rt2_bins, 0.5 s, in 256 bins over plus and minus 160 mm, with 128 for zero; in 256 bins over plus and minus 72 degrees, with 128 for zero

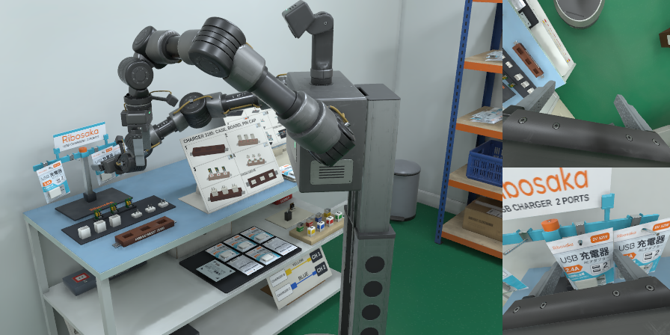R 807 -417 971, 66 -71 -25, -71 -69 11, 93. L 545 204 1232, 0 0 -100, 0 100 0, 110. Base. Camera 312 1495 1703, -3 -93 -38, -100 4 -2

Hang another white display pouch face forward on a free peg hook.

0 130 125 127 128 128 128 53 128 128 128 128 128 128 0 128 128 128
